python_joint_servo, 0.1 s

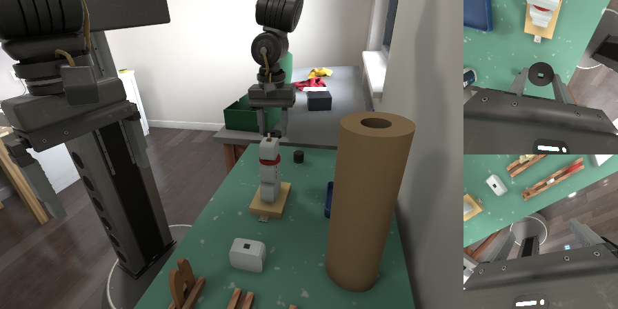R joints 83 41 -96 124 -84 -10 172, 416 -258 252, 0 0 -100, 0 -100 0, 110. L joints 81 25 -117 107 -62 -17 94, 429 188 141, 0 0 -100, -97 -23 0, 49. Torso joints 849. Base. Camera 727 -376 422, -55 69 -48, 81 57 -10
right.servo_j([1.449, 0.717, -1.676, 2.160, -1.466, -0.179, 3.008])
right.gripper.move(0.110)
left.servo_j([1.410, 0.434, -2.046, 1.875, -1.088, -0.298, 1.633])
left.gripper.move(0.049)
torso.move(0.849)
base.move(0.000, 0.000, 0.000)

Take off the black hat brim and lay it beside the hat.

right.servo_j([1.449, 0.718, -1.676, 2.159, -1.466, -0.178, 3.007])
left.servo_j([1.309, 0.470, -2.093, 1.791, -0.982, -0.365, 1.505])
left.gripper.move(0.039)
